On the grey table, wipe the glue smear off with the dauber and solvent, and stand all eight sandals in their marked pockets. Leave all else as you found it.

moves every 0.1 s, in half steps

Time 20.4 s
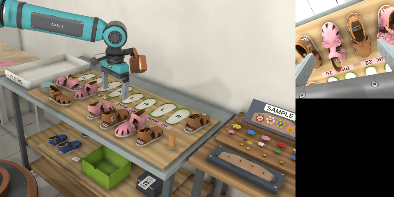C527 R476624504500600500431500572110

R497498500500500500460
R508502494500510500460
R526506486500524500460
R556516475500546500480
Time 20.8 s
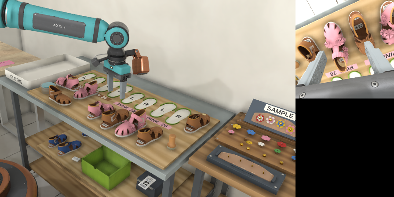C527 R477625503500600500435500576069

R583526463500568500500
R606534450500588500500
R618538443500600500500
R625540441499606499500
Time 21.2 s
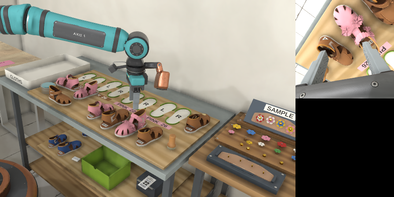C527 R498632494499600501487499599062

R626540440499608499500
R625540441499604499500
R619538444499600499500
R600532454499584499500
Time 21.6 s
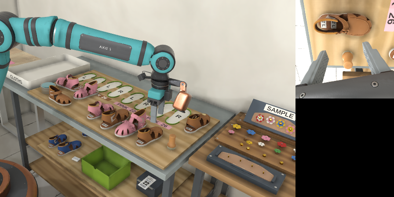C527 R520639483499600500549500587062

R576524464499566499500
R546512477499540499500
hold
hold
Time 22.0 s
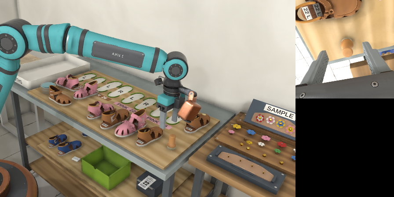C527 R528642479500600500568500573062

R497496500
R497498500500500500500
hold
R499498501500500500488
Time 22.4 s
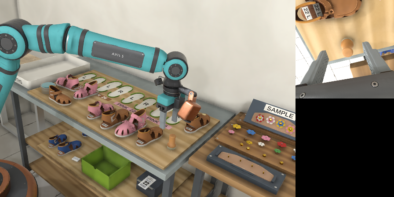C527 R528642479500600500568500573062

R504504496
R514518485
R520542478
R525564476
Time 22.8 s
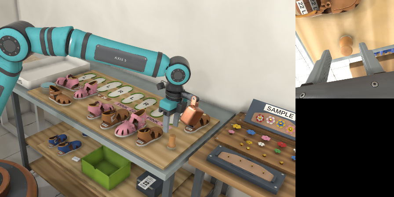C527 R531647477499600500568500573050

R518570484
R509564490
R501544496
R497520497500500497460
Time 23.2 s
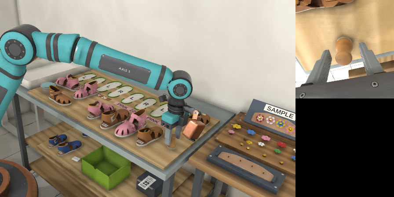C527 R533658475499600500568500573050

R496502499501500499460
R497496500500500500464
hold
hold
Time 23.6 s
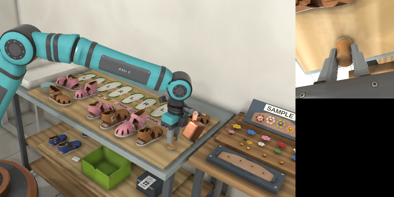C527 R533658475499600500568500573024

R497484500
R496462499
R492432506
R486402515
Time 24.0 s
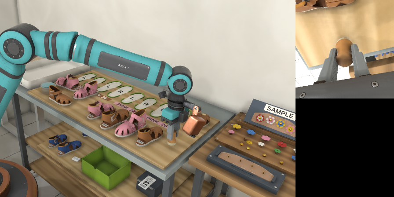C527 R533651475500600500568500573024

R469390539
R450394566
R430418593
R418444609
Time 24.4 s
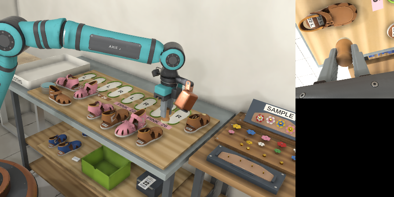C527 R526636485500600500568500573024

R411466617
R409474620
R410476621
R410476621
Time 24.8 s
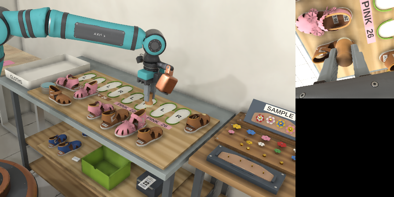C527 R508630509500600499568501573024

R410478621
R409478620
R410478621
R410478621
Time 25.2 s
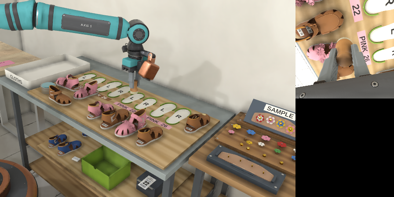C527 R493627531500600499568501573024

R409478623
R409476623
R409476623
R410478621
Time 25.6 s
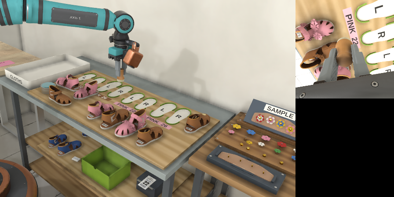C527 R477623553500600499568501573024

R410478621
R410478621
R409478623
R409478623
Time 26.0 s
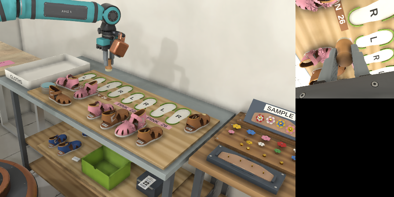C527 R461620574500600499568501573024

R409478623
R411478622
R411478622
R411478622
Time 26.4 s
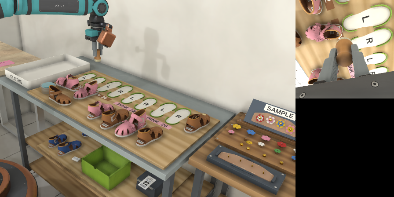C527 R445616596500600499568501573024

R411478622
R411478622
R413478618
R417478611
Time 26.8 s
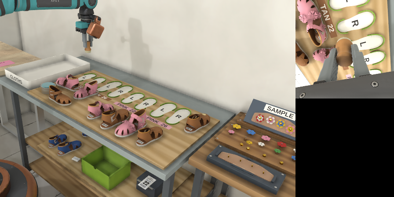C527 R432613615500600499568501573024

R429482595
R448486574
R468492547
hold
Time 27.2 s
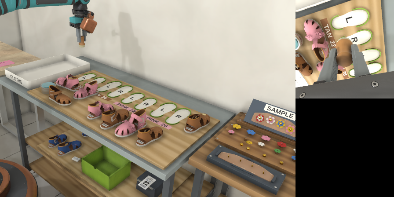C527 R421611630500600499568500573024

hold
R499496499
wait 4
R500496497
hold
hold
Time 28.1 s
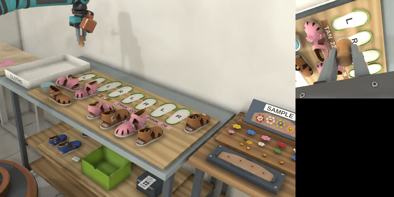C527 R421610630500600500568500573024

hold
R488504483
R476514467
R457526444
R445536427
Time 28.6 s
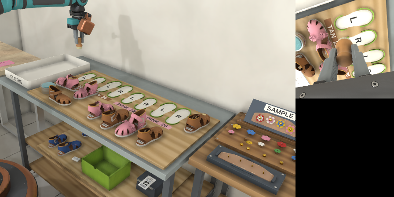C527 R417613626500600500568500573024

R431546412
R424550403
R418554397
R419554396
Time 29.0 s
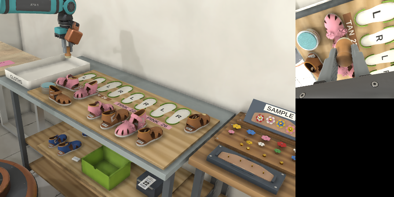C527 R404622609500600500568500573024

R419556396
R421554397
R428558407
R439560422
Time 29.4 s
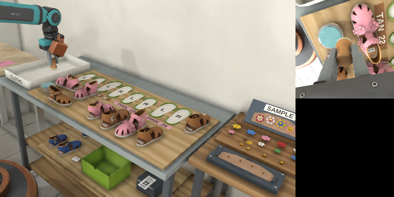C527 R390632591500600500568500573024

R460558449
R479550475
R494532492
hold
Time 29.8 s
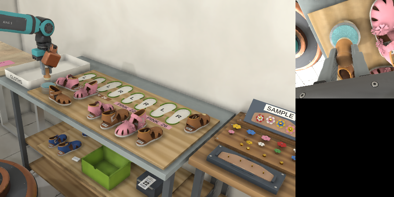C527 R385642585500600500568500573024

hold
hold
hold
hold
R496498502 B501499500
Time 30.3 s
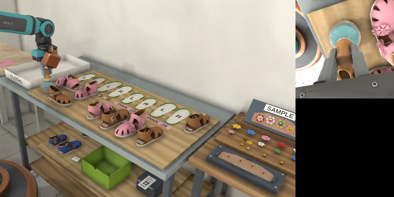C527 R385642585500600500568500573024

R490498502 B502497500
R485498502 B504494500
R479498502 B505492500
R475498504 B506491500
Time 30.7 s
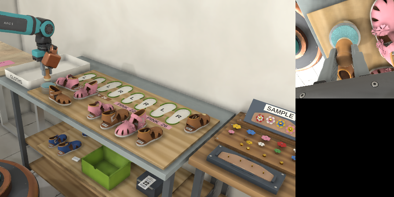C527 R385642585500600500568500573024

R470498505 B507489500
R468498506 B508488500
R465498506 B509487500
R465498506 B509487500
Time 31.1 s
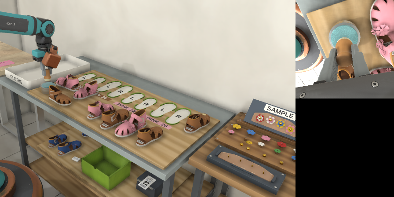C527 R385643585500600500568500573024

R462496506 B509487500
R465496506 B509487500
R468498506 B508488500
R472498504 B507490500
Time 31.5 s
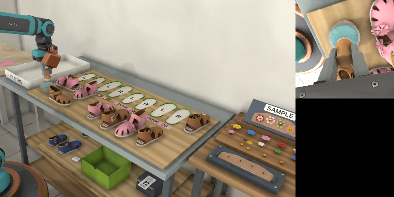C527 R385642585500600500568500573024

R475498504 B505492499
R479498502 B504494499
R487498502 B503495500
hold
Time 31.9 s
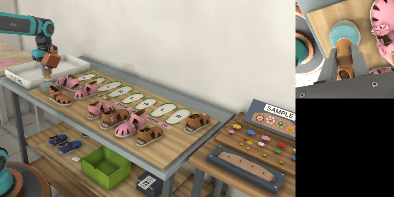C527 R385642585500600500568500573024

R497498500
hold
hold
hold
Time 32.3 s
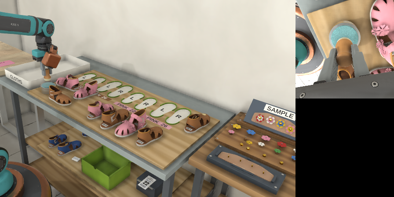C527 R385642585500600500568500573024

R499512499
R497528500
R497538500
R497536500
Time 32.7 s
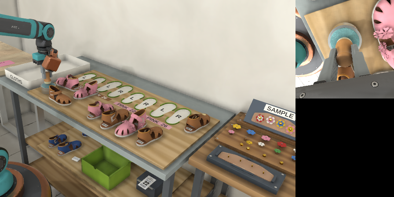C527 R385647585499600500568501573024

R499522499
hold
hold
R500500497
R500482497
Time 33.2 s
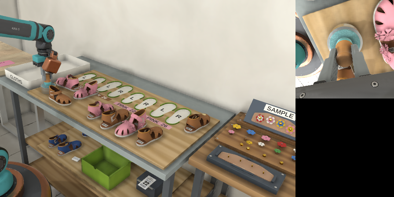C527 R385649585500600500568500573024

R504460496
R525432491
R554420482
R594436469
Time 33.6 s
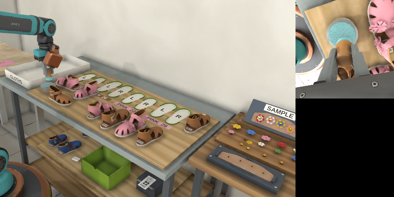C527 R389640584499600500568500573024

R622464460
R641488453
R645498452
R647498450
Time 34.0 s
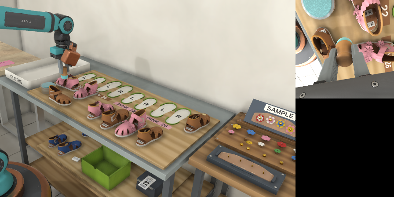C527 R412635577498600500568501573024

R647500450
R647498450
R647500450
R647498450
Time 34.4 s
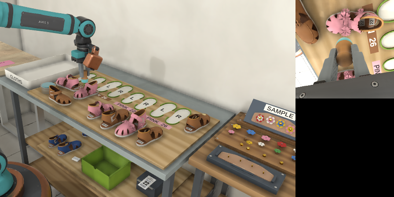C527 R438635568499600500568501573024

R647500450
R647498453
R647498453
R647498453
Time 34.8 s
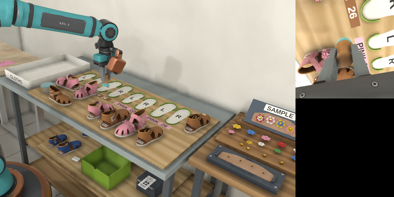C527 R461635561499600500568501573024

R645500452
R645500452
R645498452
R647498453
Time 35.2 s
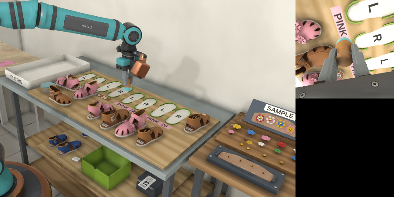C527 R490635551499600500568501573024

R647498453
R647498453
R644498453
R644498453
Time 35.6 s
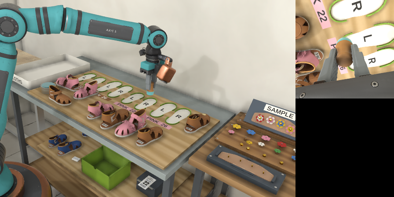C527 R516635543499600500568501573024

R643500455
R644498453
R643498455
R643498455
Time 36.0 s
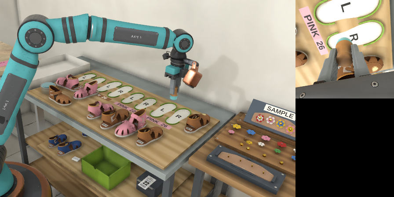C527 R539635536499600500568501573024

R643498455
R636498456
R624498460
R598498468
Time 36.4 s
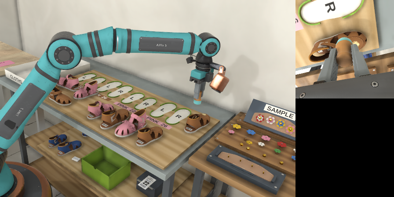C527 R565636527499600500568501573024

R573496477
R539496487
hold
hold
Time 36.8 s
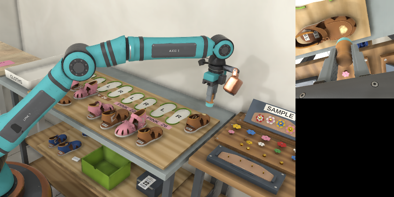C527 R577636523499600500568501573024

hold
hold
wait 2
R496494502
hold
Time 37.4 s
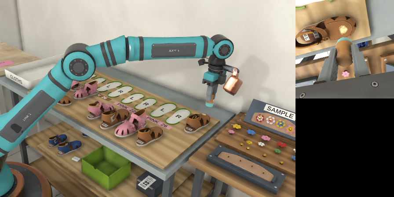C527 R577636523499600500568500573024

hold
R496496502
hold
hold
R493508505
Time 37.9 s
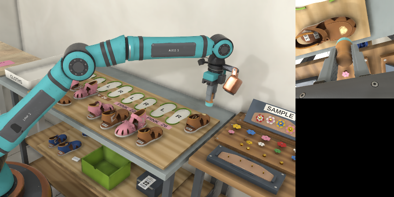C527 R577636524499600500568500573024

R488522508
R483538512
R483544512501498499500
R486544509
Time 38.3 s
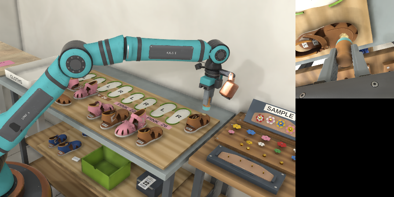C527 R575643526500600500568500574024

R490536505
R493530502
R497526503
R503520508
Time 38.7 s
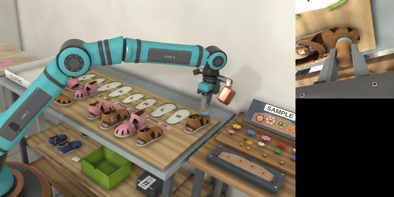C527 R574648526500600501568500574024

R510510512
R503502506
R491500492500500500500
R479496481
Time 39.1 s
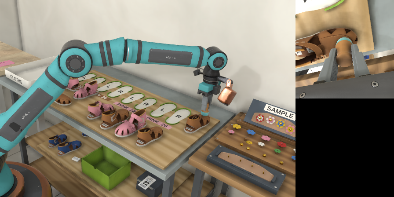C527 R575649527500600500567500574024

R478494477
R491496492
R505500507
R516502521
